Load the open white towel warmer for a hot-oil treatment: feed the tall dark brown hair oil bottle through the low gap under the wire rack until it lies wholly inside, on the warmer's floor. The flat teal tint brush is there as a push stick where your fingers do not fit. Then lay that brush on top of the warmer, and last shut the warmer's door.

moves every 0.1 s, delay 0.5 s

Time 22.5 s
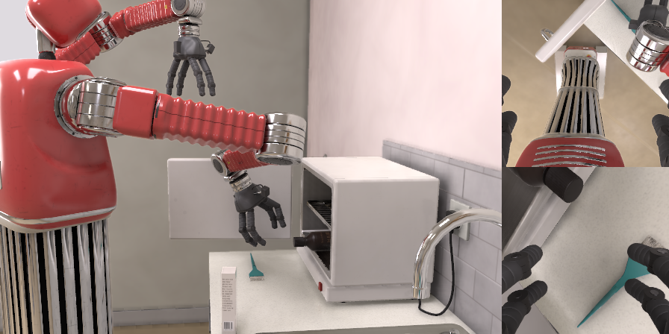C509 R512595566541591501428533439074t519455647i518545646m482546646r482455646e516522491 L458496582500600500571500430126t518574647i518426647m482426647r482574647e387451620

R493502506502516512500
R494501504501511508500
R497499502501505503500
R498499500501502501500
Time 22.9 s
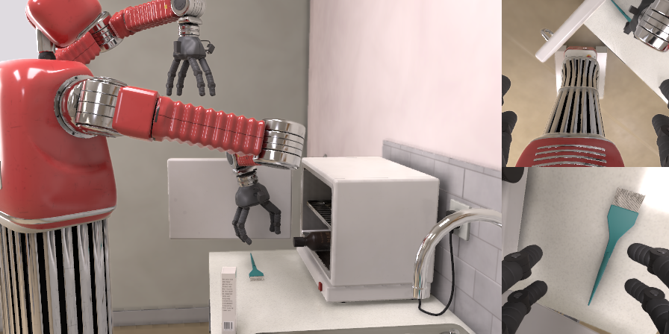C509 R507597570516599499406515470074t519455647i518545646m482546646r482455646e515525492 L458496582500600500571500430126t518574647i518426647m482426647r482574647e387451620

hold
hold
R500507499t500504500i500496500m500496500r500504500
R500515499t500507500i500492500m500493500r500507500
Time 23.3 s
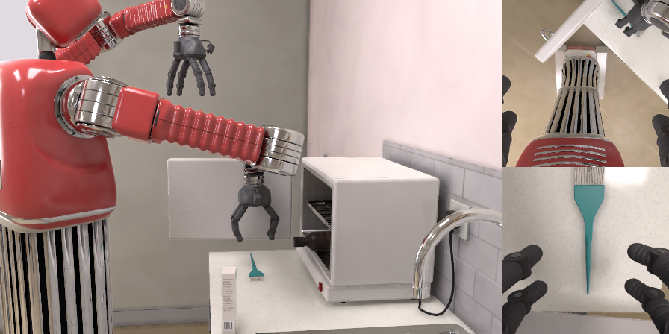C509 R504599573500600499400500491074t519455647i518545646m482546646r482455646e514527493 L458496582500600500571500430126t518574647i518426647m482426647r482574647e387451620

R499521498t500510500i500489500m500490500r500510500
R499525499t500511500i500488500m500488500r500512500
R499527499t500511500i500488500m500488500r500512500
R499526499500499499500t500511500i500489500m500488500r500512500
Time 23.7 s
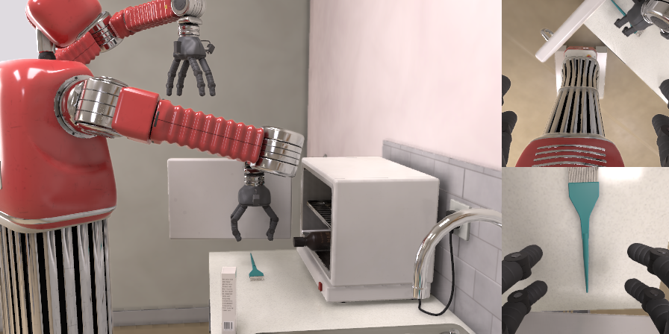C509 R504599573500600500400500491074t519455647i518545646m482545646r482455646e514528492 L458496582500600500571500430126t518574647i518426647m482426647r482574647e387451620

R500521498t500503499i500495499m500496499r500504499
R499516499t500511497i500485496m500485496r500515496
R499508499t500502500i500499500m500499500r500501500
Ri500499501m500499501r500501501
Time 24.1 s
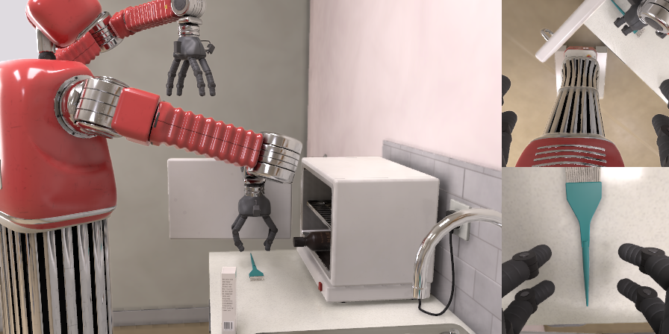C509 R504609573500600500400500491051t519466647i518534646m482535646r482466646e512533493 L458496582500600500571500430126t518574647i518426647m482426647r482574647e387451620

Rt500507499i500489498m500489498r500511498
Rt500499501i500502501m500501501r500499501
R500499500t500500501i500502501m500501501r500499501
R500501500t500500501i500503502m500503502r500497502
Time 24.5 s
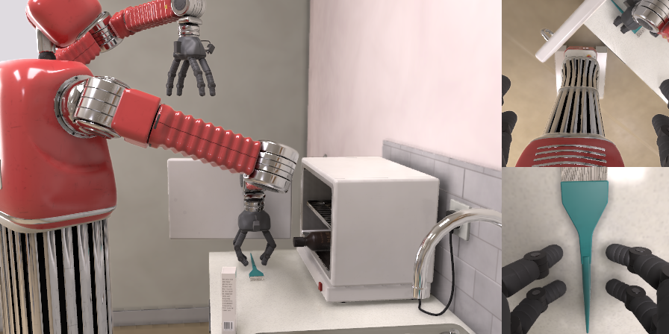C509 R503618572500600500400500490028t519477645i518521644m482522645r482478645e511536494 L458496582500600500571500430126t518574647i518426647m482426647r482574647e387451620

R499503500t500505500i500497501m500497501r500503501
R499504499500501500500
R499504499t500505500i500495500m500495500r500505500
Rt500505500i500495500m500495500r500505500
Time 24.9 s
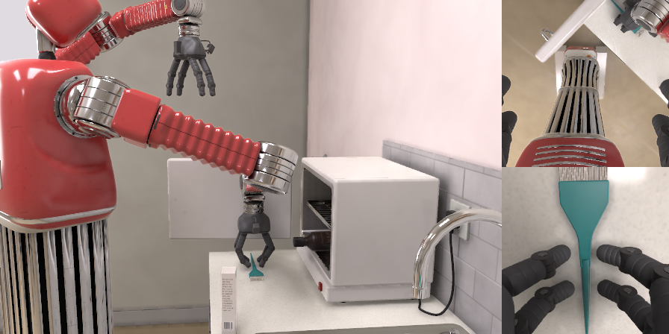C509 R503618572500600500400500490023t519480646i518518645m482519645r482481645e511536494 L458496582500600500571500430126t518574647i518426647m482426647r482574647e387451620

Ri500495500m500495500r500505500
R501502499t500505500i500495500m500495500r500505500
R501502499500500500500t500505500i500495500m500495500r500505500
Ri500495500m500495500r500505500
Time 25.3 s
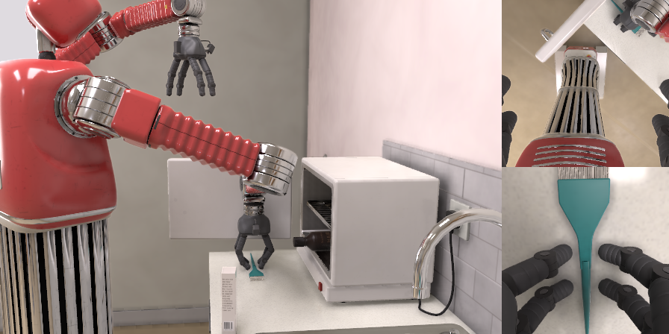C509 R503620573500600500400500491020t519483646i518518647m482519647r482481647e511537494 L458496582500600500571500430126t518574647i518426647m482426647r482574647e387451620

Rt500505500i500495500m500495500r500505500
Rt499500500i500499500m500495500r500505500
R500501498m500495500r500505500
R500495496t500503499i500496499m500497499r500503499
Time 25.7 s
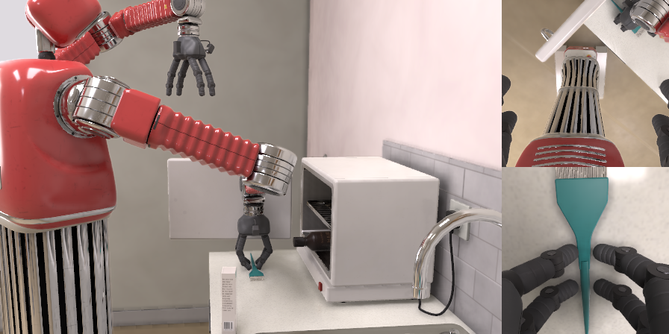C509 R503620573500600500400500491009t519488646i518514646m482514647r482486647e511537494 L458496582500600500571500430126t518574647i518426647m482426647r482574647e387451620

R500487492t500508497i500490496m500491496r500509496
R500481485500498500500
R500479478500494500500t500506498i500492497m500492496r500508496e508486480
R498482478499485498500t500506498i500492497m500491496r500509496e507486484
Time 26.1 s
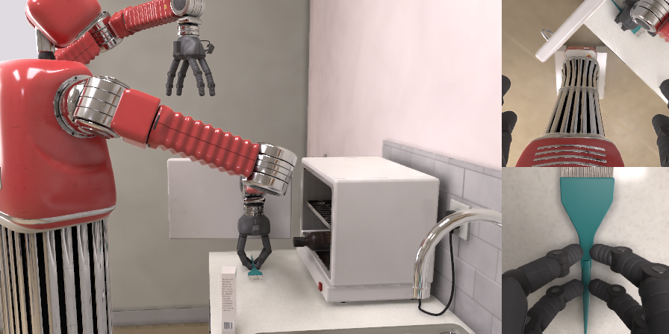C509 R503620573500600500400500491005t519491647i518512647m482509647r482491647e511537494 L458496582500600500571500430126t518574647i518426647m482426647r482574647e387451620

R494486484497476497500t500506497i500490496m500490495r500510495e505488491
R492488488497472497500t500507497i500489495m500488495r500512495
R492489490497471497500t500508496i500488494m500487494r500513494
R492489490497471496500t500509496i500486494m500486493r500514493
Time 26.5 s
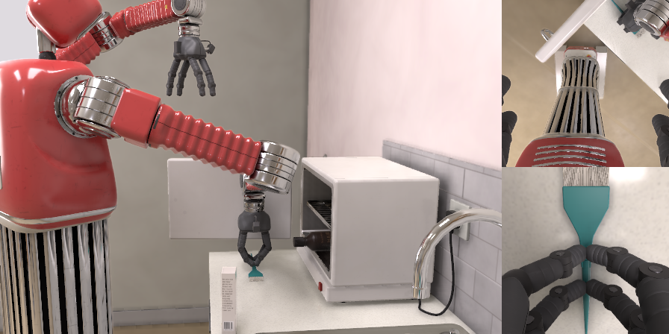C509 R503615568500600500401500489000t518495645i518507645m482506646r482494646e513533488 L458496582500600500571500430126t518574647i518426647m482426647r482574647e387451620

R491489489497470496500t500503499i500495498m500495498r500505498
R491489490497471497500t500501500i500498500m500498499r500502499
R492490490497470497500t500501499i500498499
R492490490497471497500i500498499
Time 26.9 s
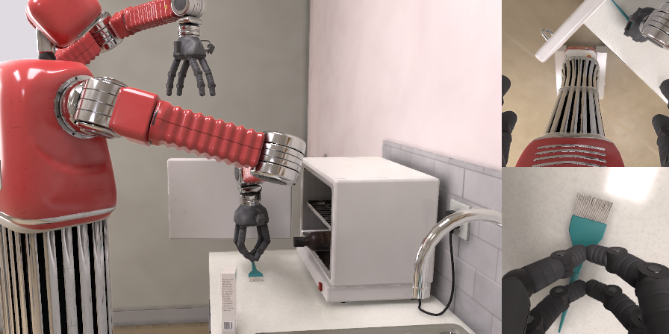C509 R502610562504600498408503460000t518495646i518507645m482506645r482494646e515530485 L458496582500600500571500430126t518574647i518426647m482426647r482574647e387451620

R493491491497475497500e502491498
R496495495498487498500e502492500
Re501497500
R499499500
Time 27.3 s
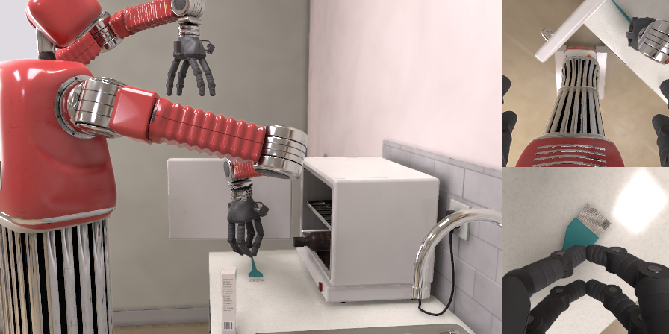C509 R498605557511599497438505421000t518495646i518508646m482507646r482494646e516526483 L458496582500600500571500430126t518574647i518426647m482426647r482574647e387451620

hold
R500499500500501500500
R501500503501506501500t500496500i500503500m500503500r500497500
R502501506501512501500t500488501i500511501m500511501r500488501
